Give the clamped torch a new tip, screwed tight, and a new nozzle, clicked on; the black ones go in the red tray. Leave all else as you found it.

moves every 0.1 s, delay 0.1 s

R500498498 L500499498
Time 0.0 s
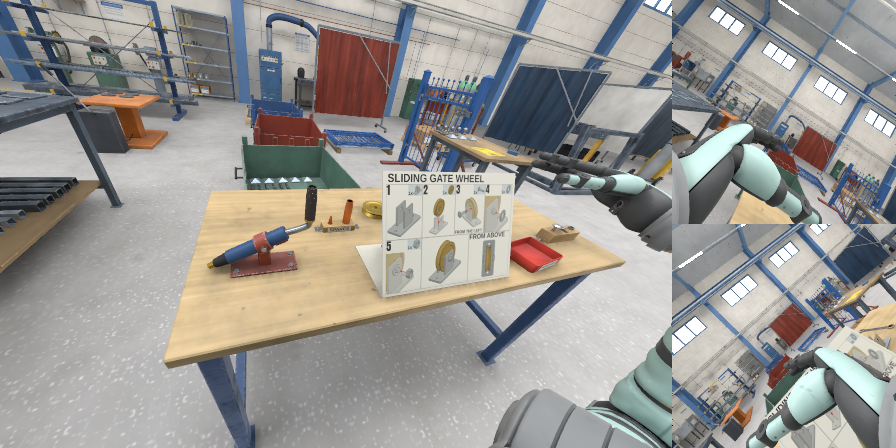C534 R580519326410495544544500590081t513490603i518589604m503590605e617594270 L437508282567505574572523434080t513510603i518411604m503411605e387574219 E463525

R500497498e502498496 L500497498
R500493497e506492487 L501493497e498491492
R501488497e509485479 L501488497e497484486
R502484496501500500500e509480478 L501483496501500500500e499481485
R501481497e509476479 L501480496e501479485
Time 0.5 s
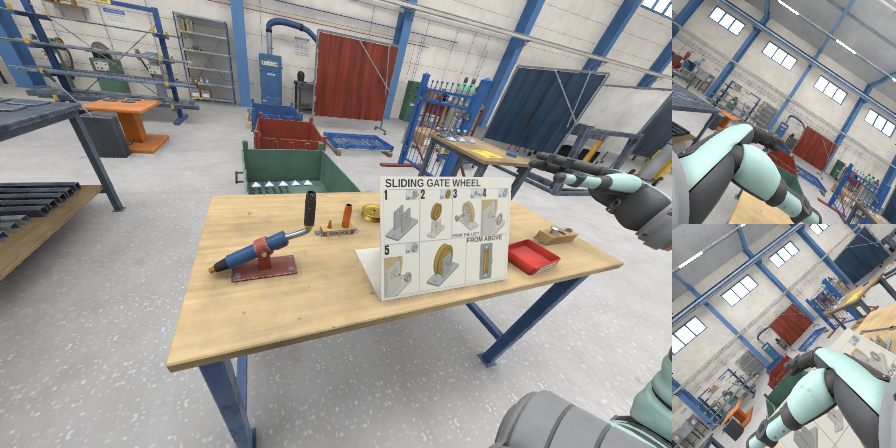C534 R579519327410495544544500590081t513490603i518589604m503590605e619594266 L436508283567505574572523434080t513510603i518411604m503411605e385573217 E463525

R500478498e510471481 L500478498e502476485
R500474498e511467483 L500475499e502473487
R500473499e511466486 L500474499500500501500e502472489
R500475499500500501500e509469488 L499475498e503474490
R500478499e507473490 L499478498e504478491
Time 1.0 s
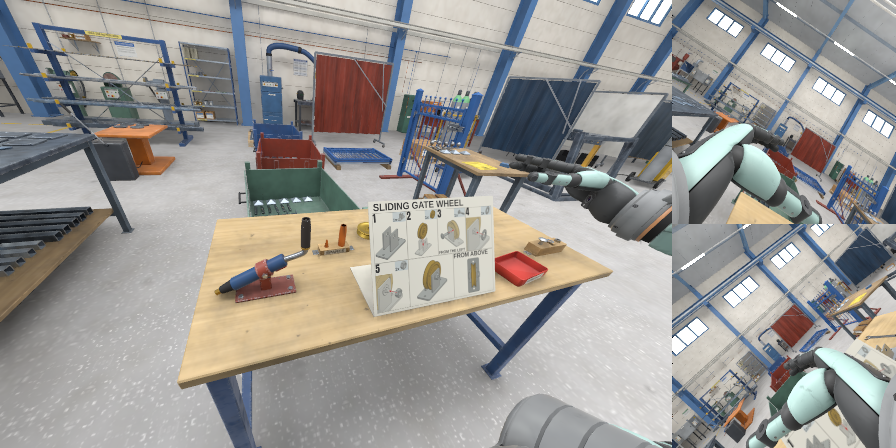C531 R574520334410494543543500590081t513490603i518589604m503590605e620591264 L431509289567505575572524435080t513510603i518411604m503411605e381572216 E463525

R500479498e506475492 L499479499e504479492
R500479499e506474493 L500479499e504479493
R499479499e505475494 L500480499e504480493
R500479499e505475494 L500480499e504479493
R500478498e506474494 L500478498e503478494
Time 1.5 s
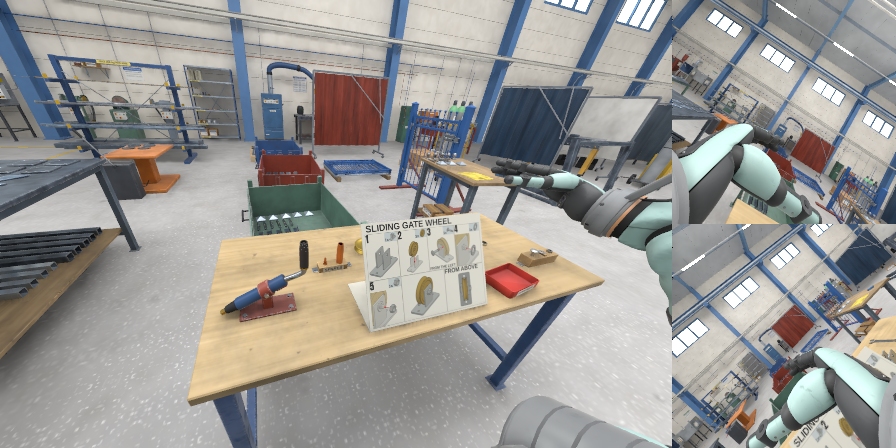C529 R569522340410494543543500590081t513490603i518589604m503590605e619589265 L427511295566505575572524435080t513510603i518411604m503411605e379574217 E463525

R500479498e505475495 L499479498e503479495
R500480499e505476495 L499480499e503480495
R499480499e504477496 L499481499e503480495
R499480499e504477496 L500482499e503481495
R500479499e504475496 L500480499500500499500e502479496
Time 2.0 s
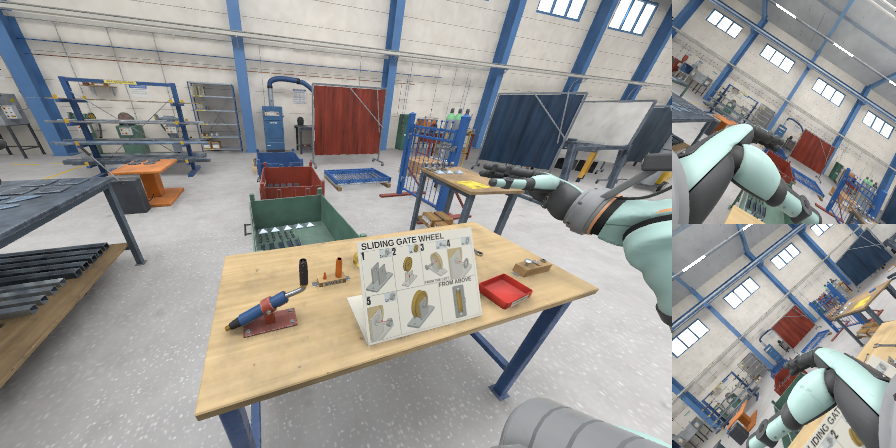C527 R566524344410494543543500590081t513490603i518589604m503590605e619588267 L424512299566505575572524435080t513510603i518411604m503411605e377574217 E463525

R500479499e504476496 L499480499e502479496
R500481499e503478496 L499481499e502481496
R499480499500500499500e503477496 L499480499e502480496
R499480499e503476496 L499480499e502480496
R499479499e503475496 L499479499e502479497
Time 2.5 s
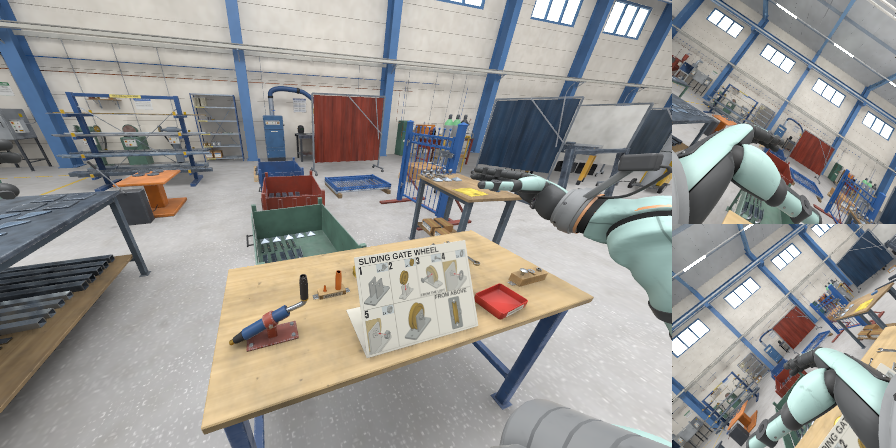C526 R564525347410494543543500590081t513490603i518589604m503590605e618586268 L421513302566504575572523435080t513510603i518411604m503411605e376574218 E463525

R499478499e503475496 L499479499e501478497
R499479499e503476496 L499480499e501479497
R499481499e502478496 L499482499e501481497
R499481499e502477496 L499482499e501480497
R499481499e502476495 L499481500499500500500e501480497
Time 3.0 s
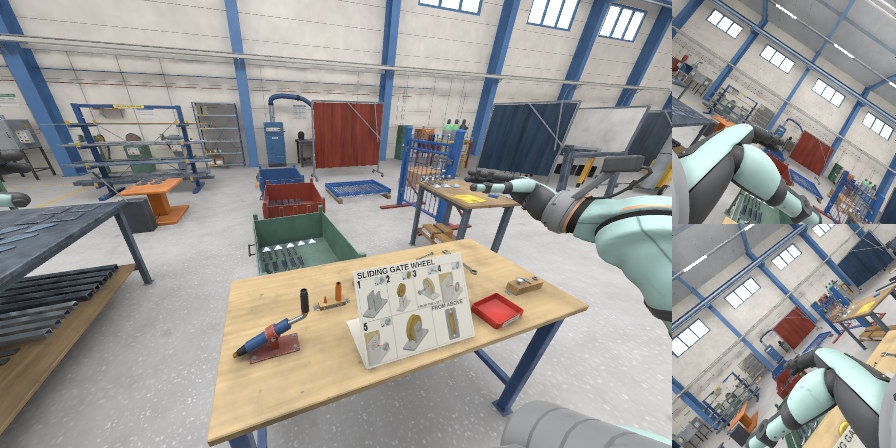C525 R562525349410495543543500590081t513490603i518589604m503590605e619584268 L419514304566504575572523435080t513510603i518411604m503411605e376575218 E463525

R500483499e502478494 L499483500e501481497
R500486499e501481494 L499487499e501486496
R499491499e501486495 L499492499e500491497
Re501492496 Le500495498
hold
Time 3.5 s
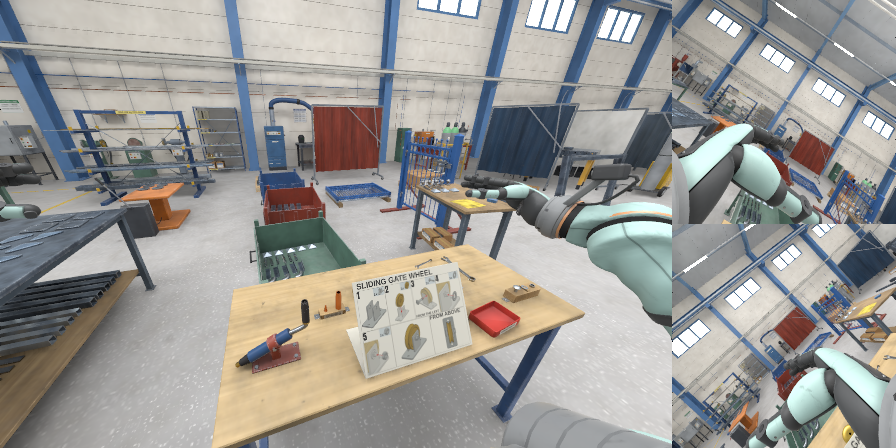C524 R561528350410495543543500590081t513490603i518589604m503590605e619582265 L419517305566505575572523435080t513510603i518411604m503411605e375575218 E463525

hold
hold
hold
hold
B505496495
B514488485
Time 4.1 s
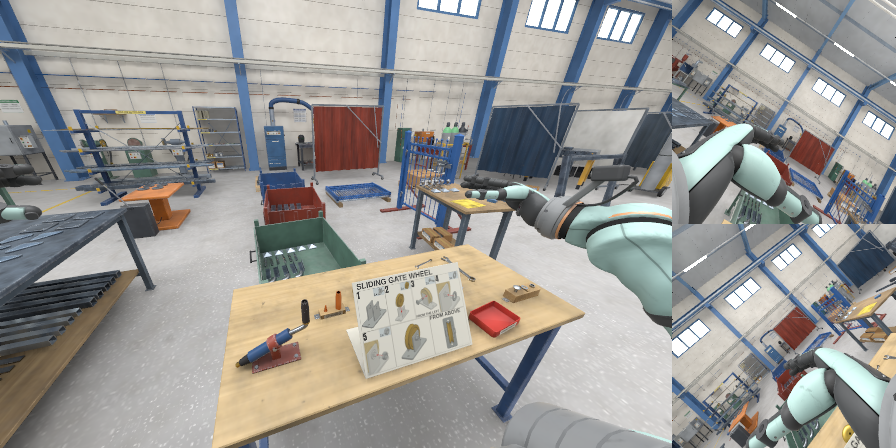C525 R561528350410495543543500590081t513490603i518589604m503590605e619582265 L419517305566505575572523435080t513510603i518411604m503411605e375575217 E463525

B524480474
B532472464
B539466457
B543462453
B545460451
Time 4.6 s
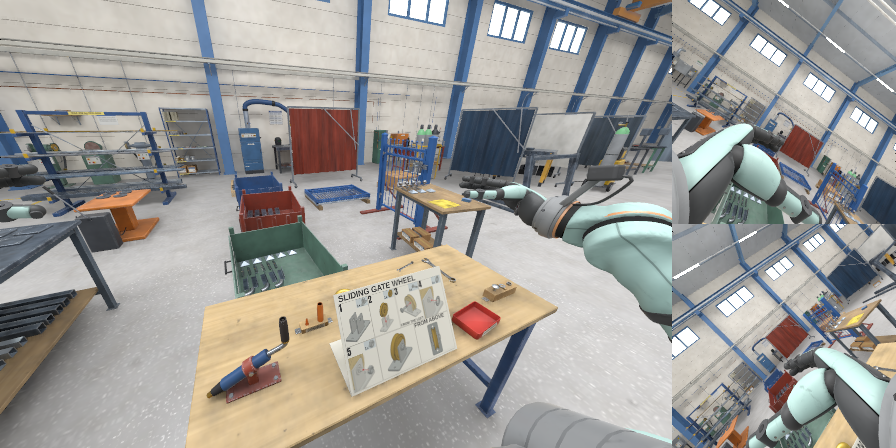C524 R561528352410495543543499590081t513490603i518589604m503590605e620581268 L418517307566505575572523435080t513510603i518411604m503411605e376575221 E463525

B544461451
R503497495500500500500 B540464454
B535469461
L501497492 B528476470
B519484479
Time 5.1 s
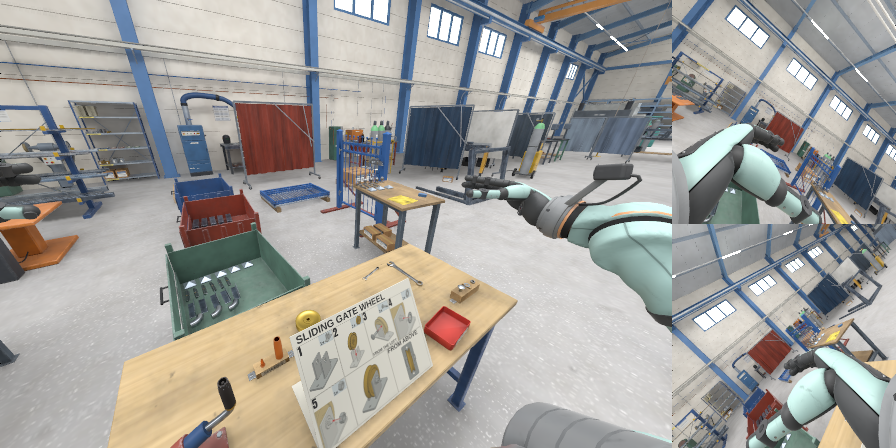C525 R562528350410495543543500590081t513490603i518589604m503590605e619581263 L419517305566505575572523435080t513510603i518411604m503411605e375574215 E463525

B508493490
hold
hold
hold
hold
